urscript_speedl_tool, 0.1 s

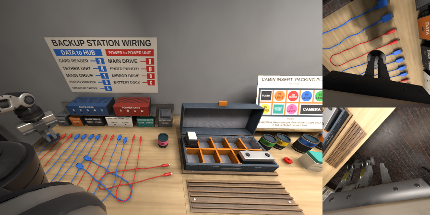R 451 233 -23, 0 100 0, 85 0 -52, 22. L -533 415 348, 0 100 0, 61 0 79, 11. Base. Head 31 34. Camera 505, 0 57 82, 100 0 0

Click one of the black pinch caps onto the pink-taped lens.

speedl(in_tool([0.000, 0.000, 0.000, 0.00, 0.00, 0.00]), a=5) # right
rq_move(203) # right
speedl(in_tool([-0.127, 0.110, -0.106, 0.00, 0.00, 0.00]), a=5) # left
rq_move(255) # left
set_base([0.000, 0.000, 0.00])
set_head([0.00, 0.00])
